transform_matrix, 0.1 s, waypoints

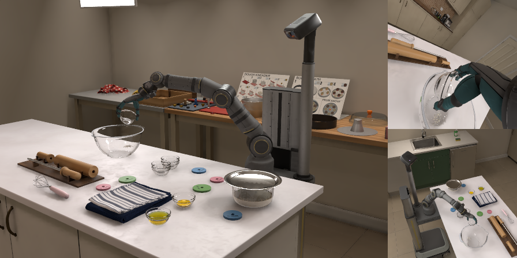R 374 -501 204, 19 -11 -98, 65 -73 21, 71, tips 16 -2 105, 19 80 105, 2 82 105. Base. Camera 1662 970 614, -74 -62 -24, -64 77 -2
matrix: 0.739 0.645 0.192 0.374 0.670 -0.735 -0.109 -0.501 0.071 0.210 -0.975 0.204; gripper: 0.071; thumb: 0.016 -0.002 0.105; index: 0.019 0.080 0.105; middle: 0.002 0.082 0.105
base: 0.000 0.000 0.000

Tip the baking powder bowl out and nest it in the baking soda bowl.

matrix: 0.723 0.687 0.075 0.385 0.687 -0.704 -0.178 -0.460 -0.069 0.180 -0.981 0.199; gripper: 0.056; thumb: 0.015 0.014 0.106; index: 0.018 0.071 0.106; middle: 0.003 0.072 0.105
base: 0.000 0.001 0.000
